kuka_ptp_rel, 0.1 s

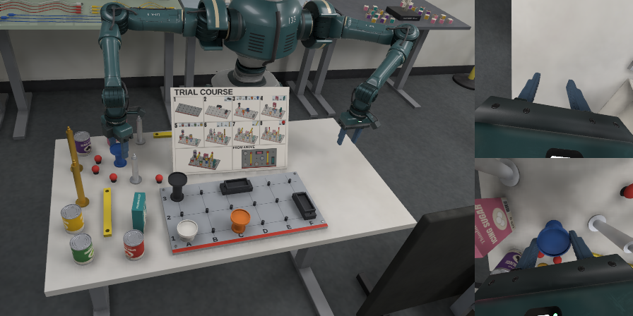R joints 70 99 -97 97 -90 63 -122, 291 -569 64, 0 0 -100, 87 50 0, 59. L joints 102 55 -123 114 -93 67 58, 402 254 100, -1 0 -100, 1 -100 0, 52. Torso joints 425. Base. Camera 1332 -577 934, -70 30 -65, 29 95 12

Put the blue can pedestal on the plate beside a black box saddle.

R: PTP_REL {A1 0.60, A2 0.76, A3 1.78, A4 0.99, A5 0.07, A6 2.38, A7 0.25}
R: GRIP(45.6)
